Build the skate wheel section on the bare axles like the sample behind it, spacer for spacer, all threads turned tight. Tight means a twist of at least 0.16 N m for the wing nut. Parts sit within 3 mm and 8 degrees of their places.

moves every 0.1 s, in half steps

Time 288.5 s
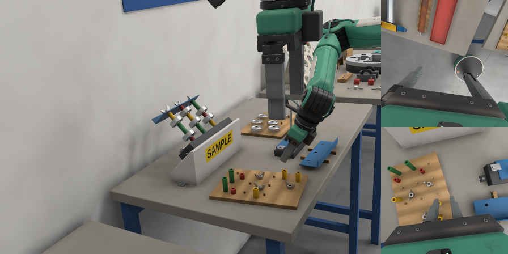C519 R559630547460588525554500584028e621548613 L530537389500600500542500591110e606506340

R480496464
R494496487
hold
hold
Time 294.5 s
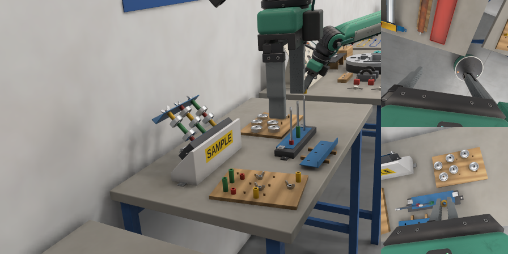C519 R597600636461588525553500585014e708535641 L530537389500600500542500591110e606505340

R497514503
R503518501
R502524499
R502538499
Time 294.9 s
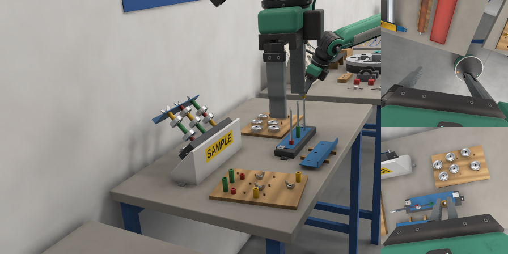C519 R597605636461588525553500584014e707536641 L530537389500600500542500591110e607505340

R502554499
R504576499
R502604499e471514503
R500586500e470508503
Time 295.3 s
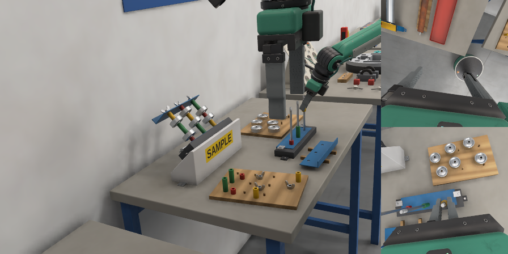C519 R596620636461589525553500585014e703539642 L530537389500600500542500591110e606505340

R501576497
R503572497
R503564497
R501546497
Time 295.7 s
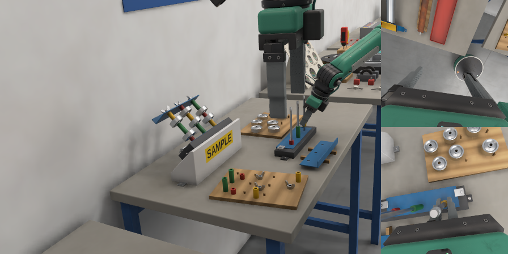C519 R597635636461588525553500584014e698542642 L530537389500600500542500591110e607505340

R501530497498500501500
R501514497
hold
hold
hold
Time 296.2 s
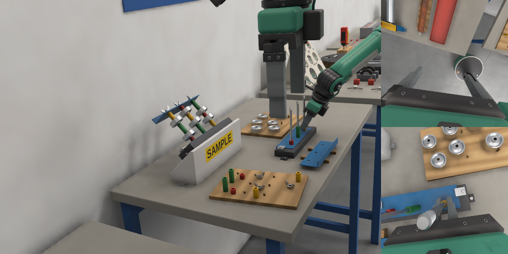C519 R597638636460588525554500584014e696544642 L530537389500600500542500591110e607505340

R501498497500500500540
R501498497500500500540
R502498499500500500540
R503498501500500500520
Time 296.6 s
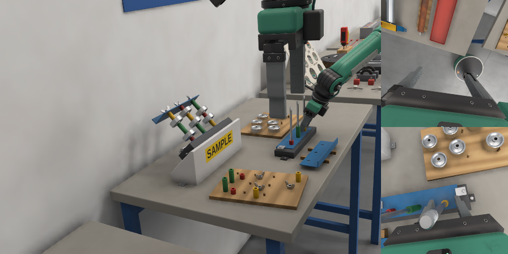C519 R596638636461588525554500584060e696544642 L530537389500600500542500591110e607505340

hold
hold
R502494499
R504478499
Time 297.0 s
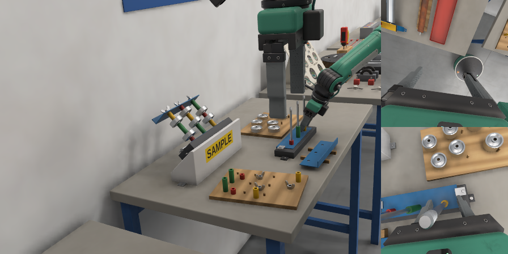C519 R597638636461588525554500584061e696544642 L530537389500600500542500591110e607505340

R504456499
R506426498
R508402498e533472498
R508388498e536470495 Le498498501
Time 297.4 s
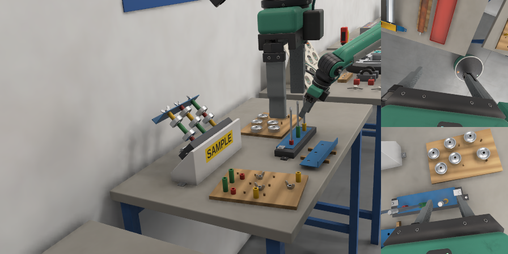C519 R597624635460588525554500584061e703540642 L530537389500600500542500591110e607505340

R505388496e530472495
R496396501
R476408512
R441450533
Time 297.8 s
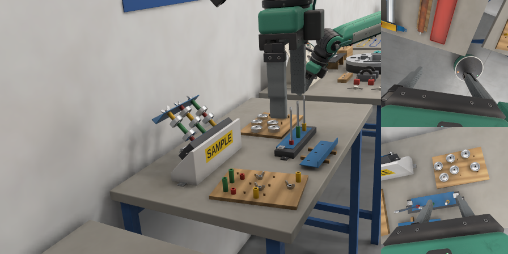C519 R596601636460588525554500584061e706535641 L530537389500600500542500591110e606505340

R406498548
R397542551e389494506
R402566548
R409578545
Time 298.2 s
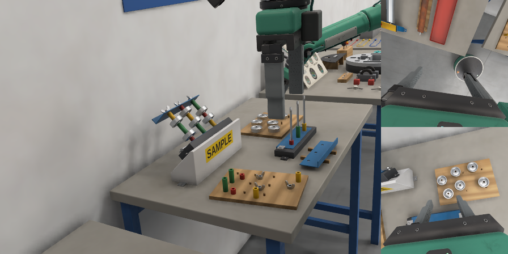C519 R573609647461589524554500584061e686534642 L530537389500600500542500591110e606505340

R411582543
R413580542
R418576540e400534477
R436558531
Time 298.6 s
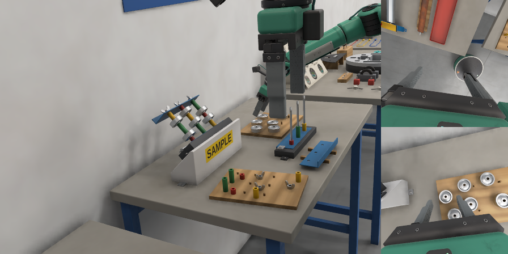C519 R555626656461589524554500584061e664541639 L530537389500600500542500591110e607505340

R460538519
R484518509
hold
R503498501
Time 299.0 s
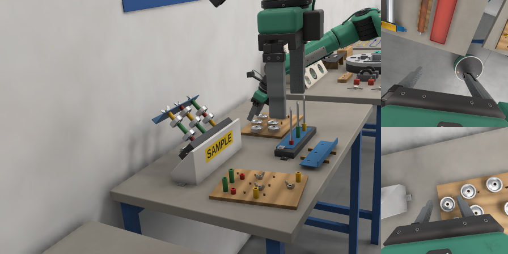C519 R551629658461589525554500584061e658544637 L530537389500600500542500591110e607505340

R503498501501500502500
hold
R503502501
R506510500
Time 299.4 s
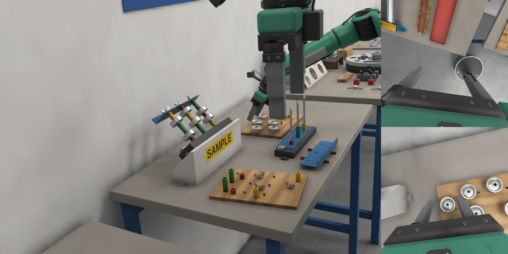C519 R551629658460588525554500584061e658544637 L530537389500600500542500591110e607505340

R510524499
R512542498
R513556500
R508550500
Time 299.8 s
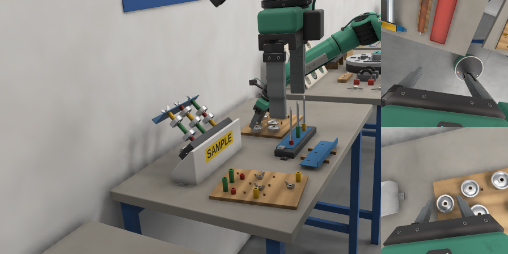C519 R553639658460588525554500584061e657548636 L530537389500600500542500591110e607505340

R504536499
R502514499
hold
hold
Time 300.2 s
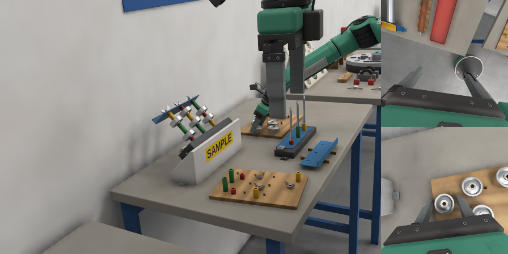C519 R553642658460588525554500584061e657550636 L530537389500600500542500591110e607505340

R502498499
R502500499500500500460
R502500499500500500460
R502498499500500500460
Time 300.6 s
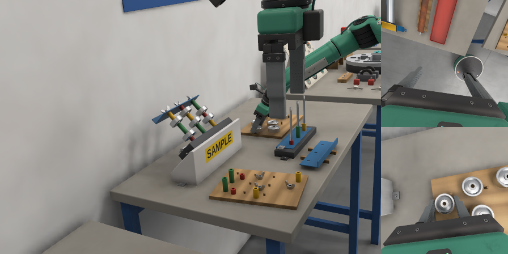C519 R553643658460588525554500584048e657551636 L530537389500600500542500591110e607505340

R502498499500500500490
R502494499500500500490
R502478499500500500490
R502456499
R506426494e518462509
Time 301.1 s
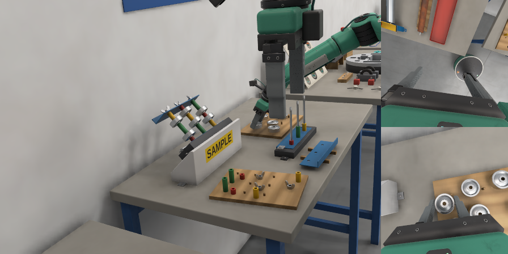C519 R553638658460588525554500584048e658549636 L530537389500600500542500591110e607505340

R512404486e529448512
R523396461e536446516
R535400437
R544410419
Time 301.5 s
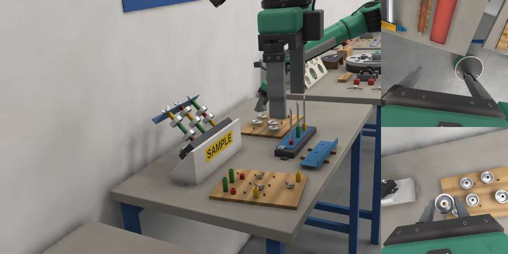C519 R558616648460588525554500584048e666538639 L530537389500600500542500591110e607506340

R550416411
R552426404
R554436397e530470503
R558456390
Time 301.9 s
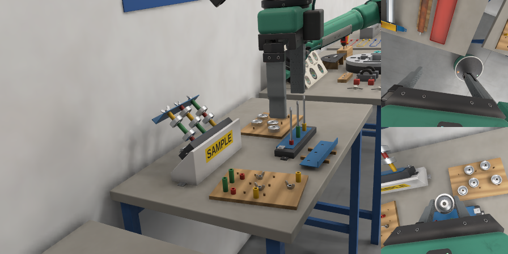C519 R569601627460588525554500584048e676531641 L530537389500600500542500591110e607505340

R562474384
R563490386
R558498392e491498499
R545502417e484496497
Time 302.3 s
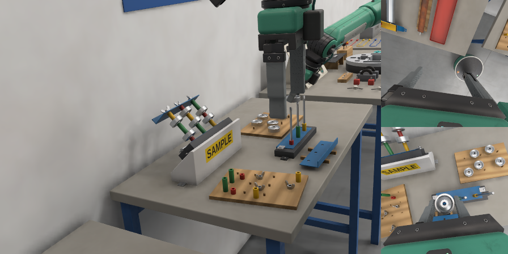C519 R581599604460588525554500584048e678530641 L530537389500600500542500591110e607505340

R531502444
R516502472
hold
hold
hold
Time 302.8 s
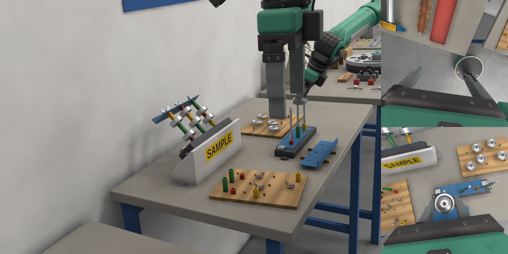C519 R583599599460588525554500584048e676529641 L530537389500600500542500591110e607505340

R488500510
R474502519
R469506522
R472506519
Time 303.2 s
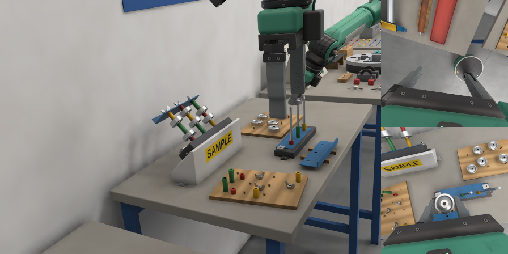C519 R579600602460588525554500584048e674530641 L530537389500600500542500591110e607506340

R483508514
R494512506
R501518502
R503524501e491504499
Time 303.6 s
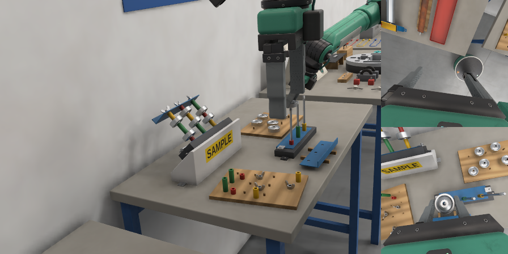C519 R576603604460588525554500584048e672531640 L530537389500600500542500591110e607506340

R503542501
R502562499
R502578499
R502586499e479538498
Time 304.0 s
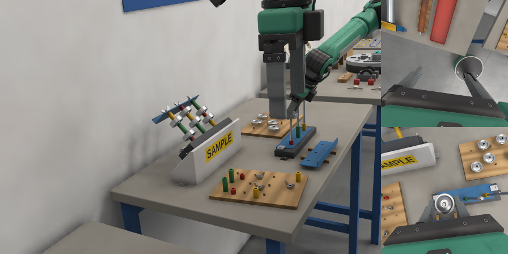C519 R576615604460588525554500584048e670536640 L530537389500600500542500591110e607506340

R502586499e475538493
R502578499e477532495
R502560499
R502540499
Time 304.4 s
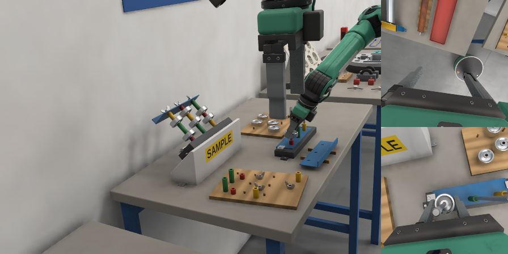C519 R576631604460588525554500584048e665543639 L530537389500600500542500591110e607506340

R502518499
hold
hold
R502498499500500500513
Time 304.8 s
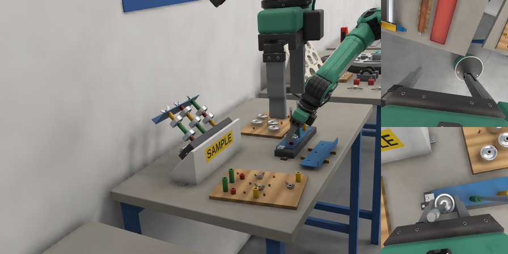C519 R576635604460588525554500584048e665545639 L530537389500600500542500591110e607506340

hold
hold
hold
R506496498
